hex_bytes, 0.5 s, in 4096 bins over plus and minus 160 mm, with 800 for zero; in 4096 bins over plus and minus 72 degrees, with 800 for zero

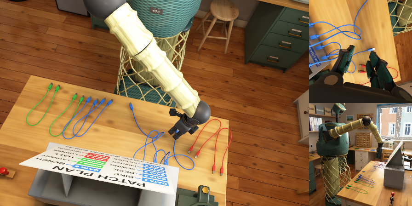R 220 970 423, -12 99 12, 70 0 71, 44. Base. Camera 1146, 10 86 49, 99 -12 0

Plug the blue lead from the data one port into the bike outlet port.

7BD92AA2175781BBBA9AC800800800
